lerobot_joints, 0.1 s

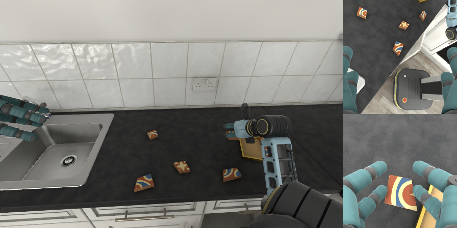R joints -12 19 57 129 36 -87 83, 366 -563 84, 66 -31 -68, -43 -90 0, 31, tips 19 -24 131, 19 24 131, -19 25 131, -19 -25 131. L joints 97 27 -70 64 -49 89 -122, 518 22 310, -21 -75 -63, -94 -3 34, 112, tips 19 66 131, 19 -66 131, -19 -66 131, -19 66 131. Torso joints 606. Base. Camera 123 -54 520, 65 -49 -58, -60 -80 0
{"right_j1.pos": -12.2, "right_j2.pos": 18.9, "right_j3.pos": 56.5, "right_j4.pos": 128.8, "right_j5.pos": 36.4, "right_j6.pos": -87.2, "right_j7.pos": 83.2, "right_grip.pos": 28, "right_thumb_x.pos": 18.6, "right_thumb_y.pos": -23.6, "right_thumb_z.pos": 131.0, "right_index_x.pos": 18.6, "right_index_y.pos": 23.6, "right_index_z.pos": 131.0, "right_middle_x.pos": -18.6, "right_middle_y.pos": 24.8, "right_middle_z.pos": 131.3, "right_ring_x.pos": -18.6, "right_ring_y.pos": -24.6, "right_ring_z.pos": 131.3, "left_j1.pos": 96.8, "left_j2.pos": 26.8, "left_j3.pos": -69.8, "left_j4.pos": 64.4, "left_j5.pos": -48.8, "left_j6.pos": 89.1, "left_j7.pos": -121.8, "left_grip.pos": 100, "left_thumb_x.pos": 18.6, "left_thumb_y.pos": 66.1, "left_thumb_z.pos": 131.0, "left_index_x.pos": 18.6, "left_index_y.pos": -66.2, "left_index_z.pos": 131.0, "left_middle_x.pos": -18.6, "left_middle_y.pos": -66.2, "left_middle_z.pos": 131.0, "left_ring_x.pos": -18.6, "left_ring_y.pos": 66.2, "left_ring_z.pos": 131.0, "t1.pos": 606.4, "forward.pos": 0.0, "left.pos": 0.0, "turn_left.pos": 0.0}

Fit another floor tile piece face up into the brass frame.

{"right_j1.pos": -10.8, "right_j2.pos": 17.6, "right_j3.pos": 53.8, "right_j4.pos": 130.6, "right_j5.pos": 25.0, "right_j6.pos": -88.0, "right_j7.pos": 92.7, "right_grip.pos": 27, "right_thumb_x.pos": 18.6, "right_thumb_y.pos": -23.2, "right_thumb_z.pos": 130.9, "right_index_x.pos": 18.6, "right_index_y.pos": 23.7, "right_index_z.pos": 130.9, "right_middle_x.pos": -18.6, "right_middle_y.pos": 14.6, "right_middle_z.pos": 129.0, "right_ring_x.pos": -18.6, "right_ring_y.pos": -13.8, "right_ring_z.pos": 129.0, "left_j1.pos": 96.8, "left_j2.pos": 26.8, "left_j3.pos": -69.8, "left_j4.pos": 64.4, "left_j5.pos": -48.8, "left_j6.pos": 89.1, "left_j7.pos": -121.8, "left_grip.pos": 100, "left_thumb_x.pos": 18.6, "left_thumb_y.pos": 66.1, "left_thumb_z.pos": 131.0, "left_index_x.pos": 18.6, "left_index_y.pos": -66.2, "left_index_z.pos": 131.0, "left_middle_x.pos": -18.6, "left_middle_y.pos": -66.2, "left_middle_z.pos": 131.0, "left_ring_x.pos": -18.6, "left_ring_y.pos": 66.2, "left_ring_z.pos": 131.0, "t1.pos": 606.4, "forward.pos": -0.1, "left.pos": 0.2, "turn_left.pos": 0.0}
